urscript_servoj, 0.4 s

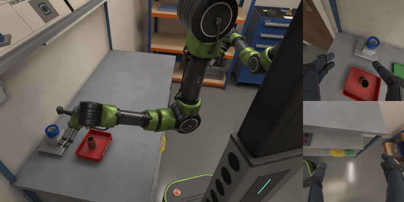R joints 7 26 71 37 -114 9, 652 -161 124, 42 44 -79, 89 -38 26, 126, tips 0 -75 146, 12 74 147, -12 74 147. L joints 91 -5 116 47 -85 71, 173 682 177, 12 61 -79, 98 -19 0, 90, tips 0 54 145, 12 -52 147, -12 -53 147. Torso joints 758. Base. Camera -391 482 796, 73 -19 -66, -24 -97 2
servoj([0.1210, 0.4546, 1.2306, 0.6394, -1.9859, 0.1591]) # right
rq_move(0) # right
set_thumb([0.000, -0.075, 0.146]) # right
set_index([0.012, 0.074, 0.147]) # right
set_middle([-0.012, 0.074, 0.147]) # right
servoj([1.5888, -0.0840, 2.0286, 0.8237, -1.4838, 1.2374]) # left
rq_move(74) # left
set_thumb([0.000, 0.054, 0.145]) # left
set_index([0.012, -0.052, 0.147]) # left
set_middle([-0.012, -0.053, 0.147]) # left
set_torso([0.758])
set_base([0.000, 0.000, 0.0000])

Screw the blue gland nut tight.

halt
